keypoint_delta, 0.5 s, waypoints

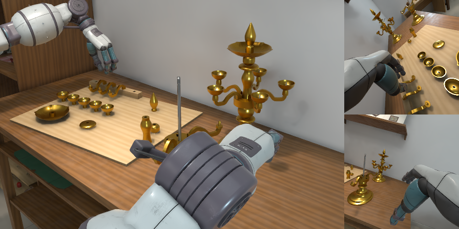R 95 386 566, 3 86 52, 65 -41 64, 119, tips 21 -14 152, 30 130 154, 6 130 155. L -285 524 1576, 10 99 7, -79 3 62, 26, tips 22 -35 153, 34 -81 155, 9 -81 155. Base. Camera 664, -1 42 91, 100 3 0

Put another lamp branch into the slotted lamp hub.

R500500500t500500500i500500500 L460548577496500508507500507t500500500i500500500m500500500 B500500500
